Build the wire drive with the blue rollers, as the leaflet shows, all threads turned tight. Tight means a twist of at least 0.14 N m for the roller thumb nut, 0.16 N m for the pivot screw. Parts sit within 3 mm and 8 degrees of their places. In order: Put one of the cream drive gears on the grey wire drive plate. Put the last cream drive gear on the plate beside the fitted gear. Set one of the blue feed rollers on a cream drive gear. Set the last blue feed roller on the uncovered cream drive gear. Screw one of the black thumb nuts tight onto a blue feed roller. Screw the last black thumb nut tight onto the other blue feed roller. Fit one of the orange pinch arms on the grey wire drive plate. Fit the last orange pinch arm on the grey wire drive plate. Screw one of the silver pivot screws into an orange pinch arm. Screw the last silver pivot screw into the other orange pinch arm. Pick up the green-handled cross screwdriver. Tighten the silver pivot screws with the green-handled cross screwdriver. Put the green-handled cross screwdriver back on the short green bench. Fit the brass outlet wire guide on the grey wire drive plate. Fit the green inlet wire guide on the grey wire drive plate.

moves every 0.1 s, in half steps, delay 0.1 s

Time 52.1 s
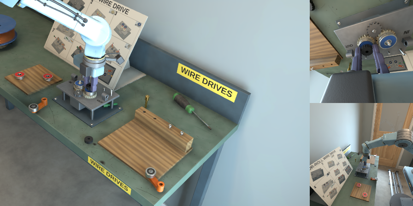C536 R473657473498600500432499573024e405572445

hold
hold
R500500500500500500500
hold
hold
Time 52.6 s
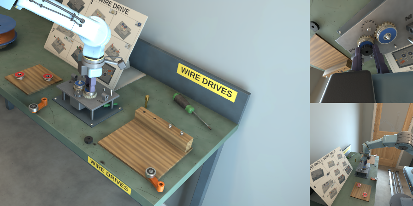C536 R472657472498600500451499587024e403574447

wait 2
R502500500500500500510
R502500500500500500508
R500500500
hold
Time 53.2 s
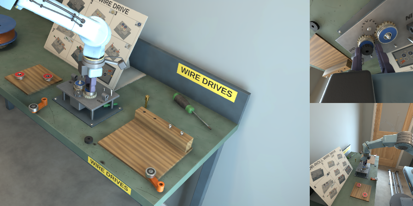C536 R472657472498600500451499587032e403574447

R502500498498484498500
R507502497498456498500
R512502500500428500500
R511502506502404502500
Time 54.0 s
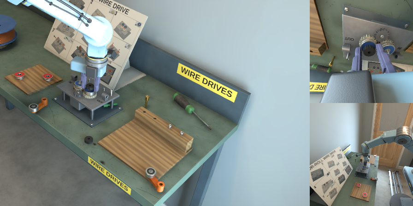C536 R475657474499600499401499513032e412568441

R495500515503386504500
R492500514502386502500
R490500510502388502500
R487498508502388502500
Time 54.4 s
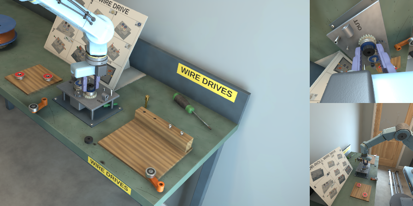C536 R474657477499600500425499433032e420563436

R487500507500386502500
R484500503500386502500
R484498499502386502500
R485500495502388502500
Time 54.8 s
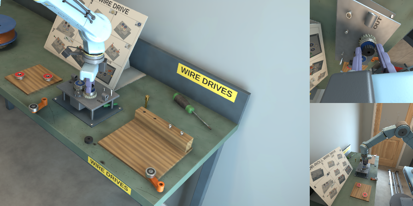C536 R471657479499600499501499400032e425560431

R486500492502388502500
R488498492502386502500
R490498488502386502500
R492500487502386502500
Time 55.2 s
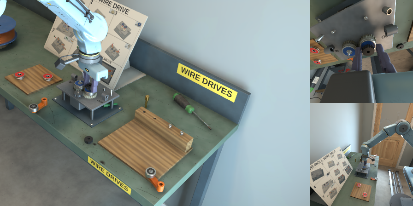C536 R468657478499600499569500427032e431557425

R495500485502386502500
R499500484502386502500
R503500485502388502500
R506500487502386502500
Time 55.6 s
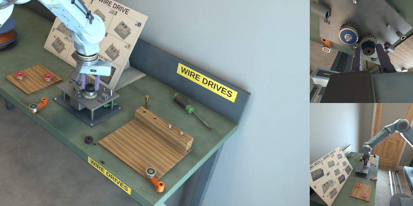C536 R467657474499600499599502515032e438556418

R508500488502396502500
R508500490502416500500
R507500495502444500500
R504500501
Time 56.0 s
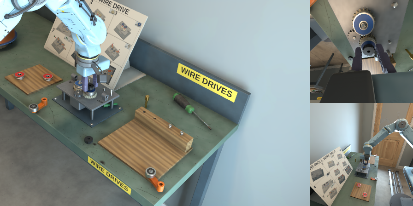C536 R468657471499600499561501579032e445556413

R503500506500494502468
hold
hold
hold
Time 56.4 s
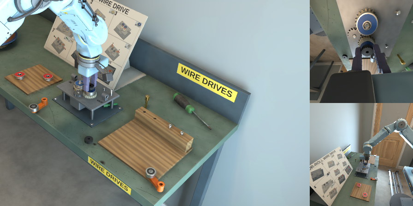C536 R469657472498600499551502586026e447557412

hold
hold
R500500498500518498500
R496500501500546498500
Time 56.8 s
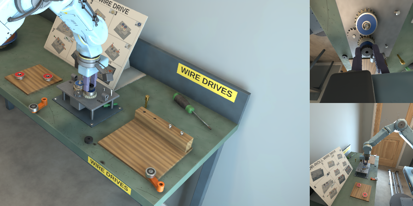C536 R469657472498600499552501586024e447557412

R494500503498576500500
R493500507498600500500
R496500509496616499500
R496502511496620499500
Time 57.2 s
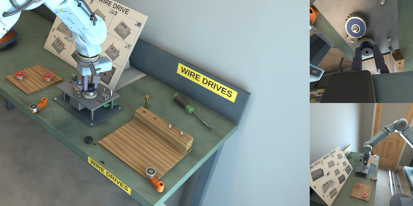C536 R468657473498600500581501558024e442556415

R500502510496620499500
R502502510496620501500
R504502509498620500500
R508502509498620498500
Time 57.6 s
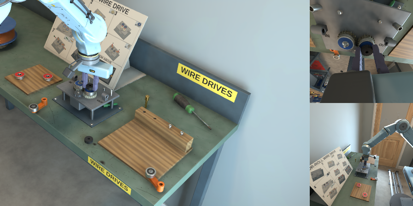C536 R468657476499600500593501463024e435556422

R509502506496618499500
R511502504496620499500
R511502502498618498500
R512502500498618498500
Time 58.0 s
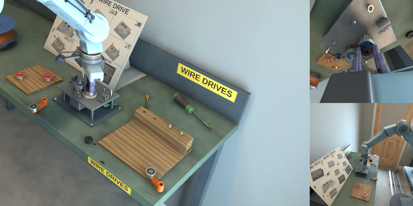C536 R470657478499600500540500408024e428558428

R511502496496620499500
R511504494496620499500
R511504492496618499500
R508504490498618498500
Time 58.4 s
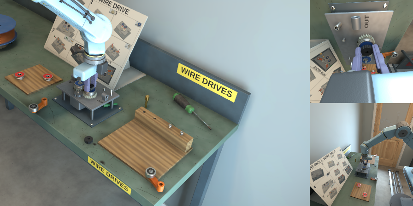C536 R472657477499600500453499412024e421562434

R506504489498620498500
R506504487498620498500
R502504487496616499500
R499504486496618499500e459532530
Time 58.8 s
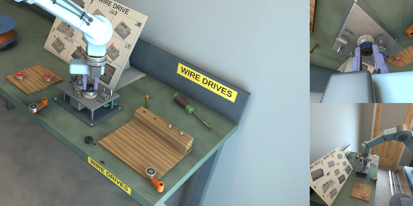C536 R474657475499600500400499492024e414565439

R497504486498620498500e457534531
R496504489498618498500
R496504489498608498500
R497502493495588497500
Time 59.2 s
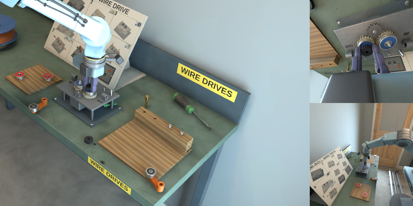C536 R473657473498600500424499565024e405572445

R499502494496560499500
R501502496498528498500
hold
hold
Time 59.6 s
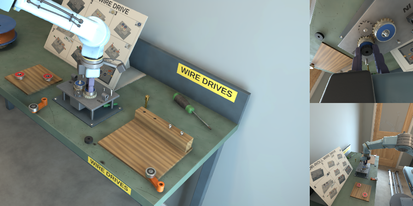C536 R471657472498600500471499596024e401576448

R500500500500500500500
hold
hold
hold
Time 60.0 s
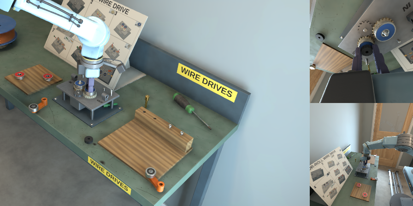C536 R471657472498600500472499596024e400576448

R502500500500500500510
R502500500500500500508
hold
hold
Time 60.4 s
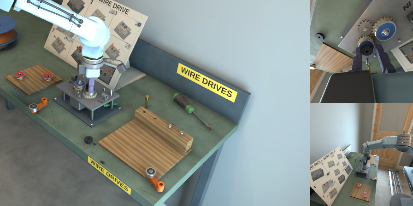C536 R472657472498600500472499596032e401576448

R500500500500496500500
R504502497498474500500
R509502494500446500500
R514502499500418500500
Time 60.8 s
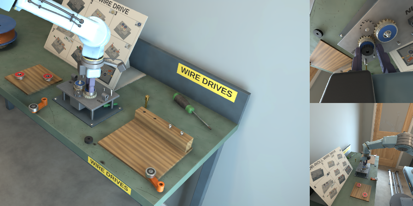C536 R472657472498600499459500591032e401576448

R513500506502396502500
R510502512502384502500
R507500515502382502500
R501500518502382502500
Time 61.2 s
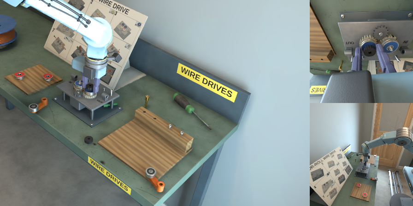C536 R475658473499600499407499536032e409570443

R499500516502382502500
R497498515502382502500
R492498514502384502500
R490500512502384502500
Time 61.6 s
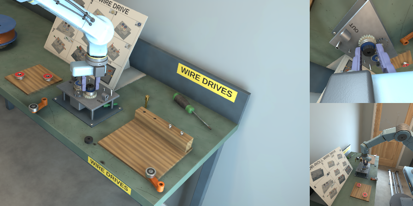C536 R474657477499600500413499450032e417565438

R488500510500382502500
R485500509500382502500
R485500505502382502500
R484498499502382502500
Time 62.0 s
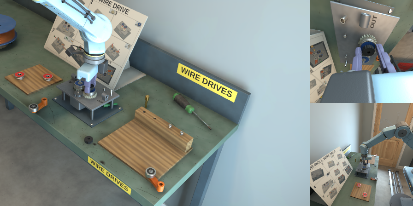C536 R472658479499600499484499401032e424561433

R483498497502382502500
R485500495502384502500
R488500490502384502500
R489500486502382502500
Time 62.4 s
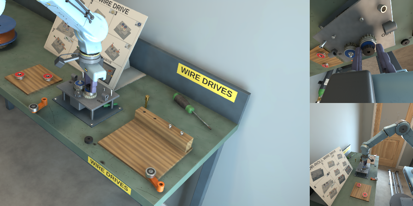C536 R469657478499600499557500418032e430558427

R491500485502382502500
R497498484502382502500
R499500484502382502500
R503500485502384502500
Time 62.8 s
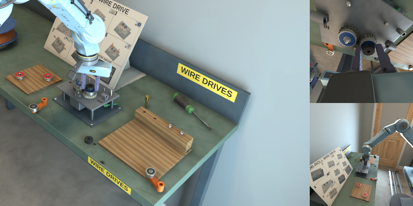C536 R467657474499600499600502504032e437556420

R506500487502384502500
R508500488502398500500
R508500490502418500500
R506500497502452502500
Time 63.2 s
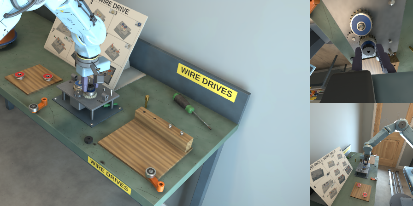C536 R468657472499600499572501569032e444556414

R505500503500482502468
R503500506
hold
hold
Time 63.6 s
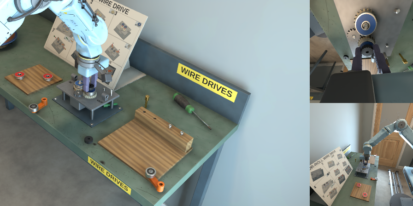C536 R469657472498600499555502584025e447557412

hold
hold
R500500498500502500500
R498500500500524498500
R496500503500554498500
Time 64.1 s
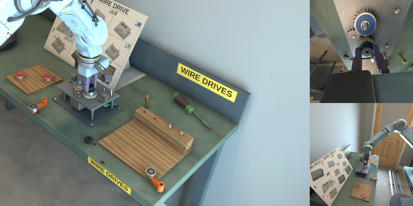C536 R469657472498600499555502583024e447557412

R495500505498584498500
R495500507498606498500
R496502511498618498500
R498502511498620500500
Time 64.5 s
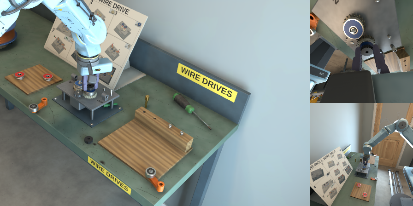C536 R468657474499600500592501540024e441556416

R502502510496618499500
R504502509496618499500
R506502509496620499500
R508502509498620500500
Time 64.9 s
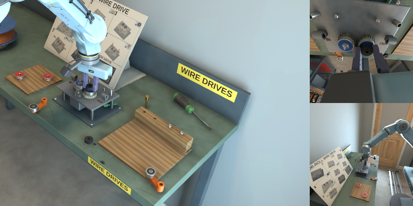C536 R468657476499600500588501453024e434557423

R511502506498618498500
R513502504496620499500
R512502500496618499500
R514502497498620498500
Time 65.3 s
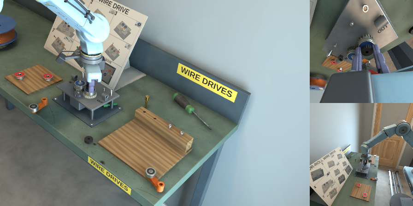C536 R470657478499600500530500405024e427559429

R513502495498620498500
R511504492496618499500
R510504490496618499500
R508504488496618499500
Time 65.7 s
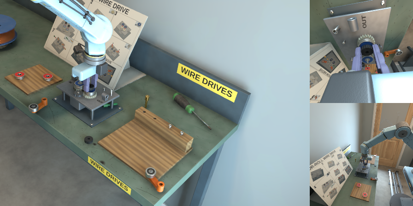C536 R473657477499600500435499424024e421562434

R506504487496618499500
R503504485496618499500
R501504486498618498500
R499504486498620498500
